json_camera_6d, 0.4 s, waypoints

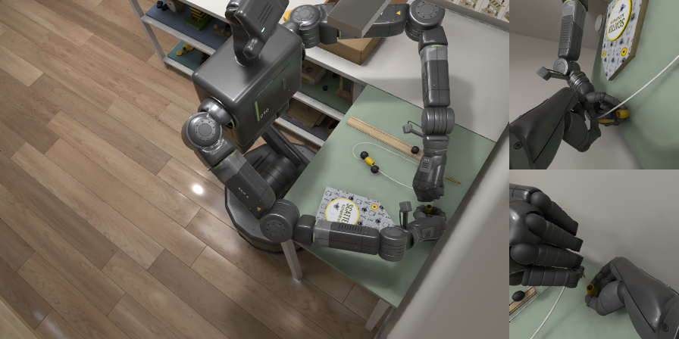R 510 115 1273, 26 -40 88, 97 12 -23, 8, tips 15 30 124, 15 62 125, 6 43 67, -10 41 60, -21 40 54. L 503 79 1212, 55 71 44, 70 -68 22, 0, tips 18 -40 107, 19 -52 108, 6 -45 63, -10 -43 56, -22 -42 51. Base. Camera 1283, -16 -43 -89
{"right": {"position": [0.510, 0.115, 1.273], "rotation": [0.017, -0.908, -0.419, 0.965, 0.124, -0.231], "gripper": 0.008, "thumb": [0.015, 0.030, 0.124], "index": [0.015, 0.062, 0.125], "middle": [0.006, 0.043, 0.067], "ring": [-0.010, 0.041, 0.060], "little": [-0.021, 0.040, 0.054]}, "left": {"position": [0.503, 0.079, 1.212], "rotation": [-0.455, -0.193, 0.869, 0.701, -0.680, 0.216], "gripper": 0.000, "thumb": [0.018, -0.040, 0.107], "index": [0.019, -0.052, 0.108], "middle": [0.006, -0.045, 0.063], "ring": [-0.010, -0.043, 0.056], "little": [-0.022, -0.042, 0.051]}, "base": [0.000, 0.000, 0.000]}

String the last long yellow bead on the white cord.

{"right": {"position": [0.510, 0.115, 1.273], "rotation": [0.017, -0.908, -0.418, 0.965, 0.124, -0.231], "gripper": 0.000, "thumb": [0.015, 0.033, 0.123], "index": [0.016, 0.059, 0.124], "middle": [0.006, 0.044, 0.067], "ring": [-0.010, 0.041, 0.059], "little": [-0.021, 0.040, 0.054]}, "left": {"position": [0.502, 0.090, 1.228], "rotation": [-0.455, -0.193, 0.869, 0.700, -0.681, 0.215], "gripper": 0.000, "thumb": [0.018, -0.045, 0.104], "index": [0.020, -0.047, 0.105], "middle": [0.006, -0.044, 0.063], "ring": [-0.011, -0.042, 0.056], "little": [-0.021, -0.042, 0.051]}, "base": [0.000, 0.000, 0.000]}
